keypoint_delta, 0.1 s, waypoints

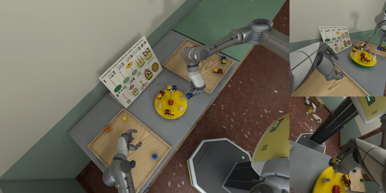R 186 848 437, -20 97 -17, 49 -5 -87, 9, tips 15 32 134, 17 64 135, 7 48 68, -11 47 60. L -144 840 181, 53 75 39, 40 18 -90, 31, tips 13 -18 134, 17 -84 135, 7 -47 80, -11 -44 71. Base. Camera 1013, -11 89 45, 99 13 0

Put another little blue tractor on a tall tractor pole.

R457488474511499481510500501t501514496i502485495m500500500r500500500 L501500500501500497497499505t500501500i500500501m500500500r500500500 B500500500
